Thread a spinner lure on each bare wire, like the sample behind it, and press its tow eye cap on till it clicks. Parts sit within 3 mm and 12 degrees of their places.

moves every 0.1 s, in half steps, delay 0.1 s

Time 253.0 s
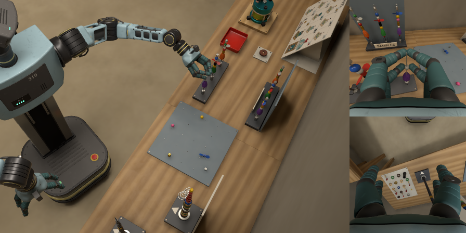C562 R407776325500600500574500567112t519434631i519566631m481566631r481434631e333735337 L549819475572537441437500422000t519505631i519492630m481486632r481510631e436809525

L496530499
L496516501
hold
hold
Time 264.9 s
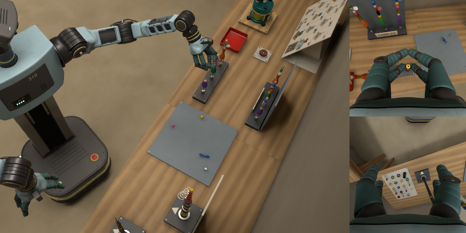C562 R407776325500600500574500567112t519434631i519566631m481566631r481434631e333735337 L551802474555571456437500422000t519508630i519494630m481488631r481514631e457801515

L498504500
L498504500
L496506499
L496508499
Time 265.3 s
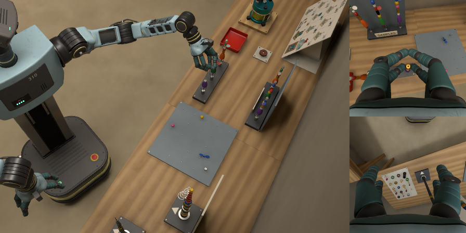C562 R407776325500600500574500567112t519434631i519566631m481566631r481434631e333735337 L552803474555571455437500422000t519508630i519495630m481488631r481514631e457802515

L496510501
L498512502i500503499
L498518502
L496530499
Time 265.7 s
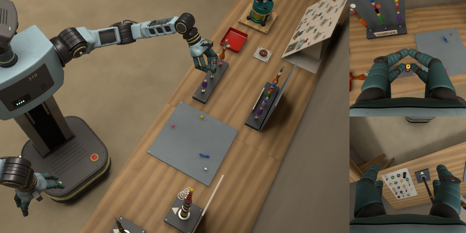C562 R407776325500600500574500567112t519434631i519566631m481566631r481434631e333735337 L552805474555571455437500422000t519508630i519494630m481488631r481514631e456803515

L496542499
L496556499i500504498
L498564502
L498562502
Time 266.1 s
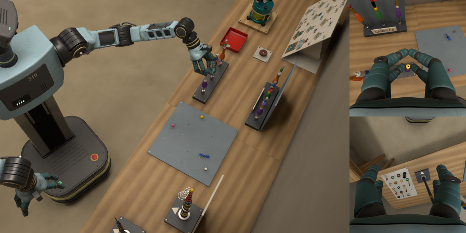C562 R407776325500600500574500567112t519434631i519566631m481566631r481434631e333735337 L551813474555571455437500422000t519508630i519494630m481488631r481514631e454806514

L496552501
L496538499i500504499
L496526499
Li500503498
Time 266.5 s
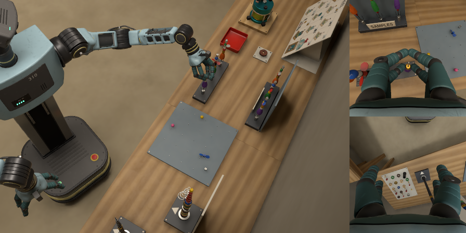C562 R407776325500600500574500567112t519434631i519566631m481566631r481434631e333735337 L551822474555571455437500422000t519508630i519495630m481488631r481514631e451810513

Li500503498
hold
hold
Lt500500499i500502500m500504499r500496499
Lt500505500i500495500m500499499r500500499
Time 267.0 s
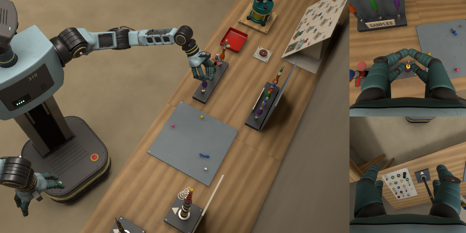C562 R407776325500600500574500567112t519434631i519566631m481566631r481434631e333735337 L551823474555571455437500422000t519508630i519494630m481488631r481514631e451811513

Lt500511501i500488501m500493500r500505500
Lt500511501i500486501m500492500r500506500
Lm500493500
Li500494500
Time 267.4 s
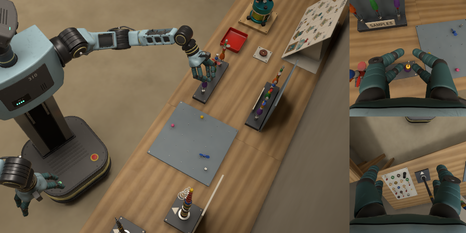C562 R407776325500600500574500567112t519434631i519566631m481566631r481434631e333735337 L551823474555571455437500422021t519519631i519482631m481481631r481519631e451811513

hold
Lt500501500
L493496505
L484490511
L468480521e479504514
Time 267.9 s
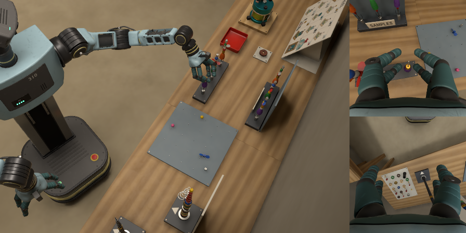C562 R407776325500600500574500567112t519434631i519566631m481566631r481434631e333735337 L551823474555571455437500422025t519521631i519480631m481479631r481520631e451811513

L448468529e468508521
L430468516498508498500
L418484483499522496500
L416504446497536495500
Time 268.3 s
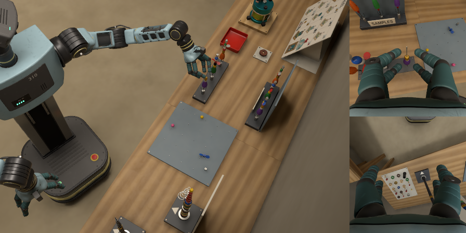C562 R407776325500600500574500567112t519434631i519566631m481566631r481434631e333735337 L544819478555571455437500423025t519521631i519479631m481479631r481520631e446812516

L421524421495544495500
L431536408492546497500
L438544403492548497500
L445546401491548496500
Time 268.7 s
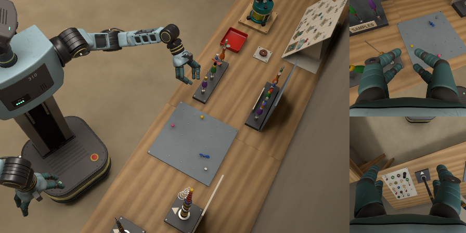C562 R407776325500600500574500567112t519434631i519566631m481566631r481434631e333735337 L531822467546568443422500438025t519521631i519479631m481479631r481520631e439818515

L449552401491548496500
L453556402491548496500
L455560402491548496500
L458564405491548496500
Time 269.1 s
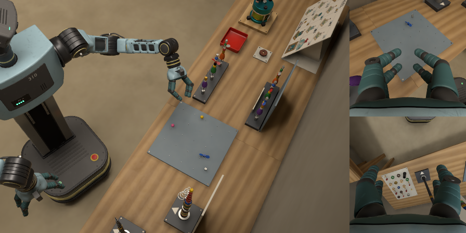C562 R407776325500600500574500567112t519434631i519566631m481566631r481434631e333735337 L523830450530564429408500461025t519521631i519479631m481479631r481520631e438821512

L462570410490548498500
L468572421492542499500
L473570438494532499500
L481558458
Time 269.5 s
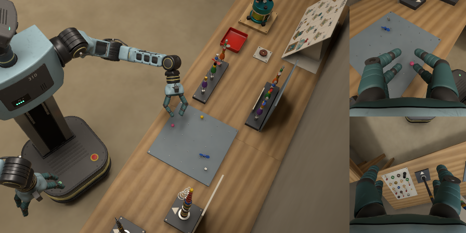C562 R407776325500600500574500567112t519434631i519566631m481566631r481434631e333735337 L516842435510560421401500487025t519521631i519479631m481479631r481520631e441824506

L488542477498508500500
L494526489
hold
hold
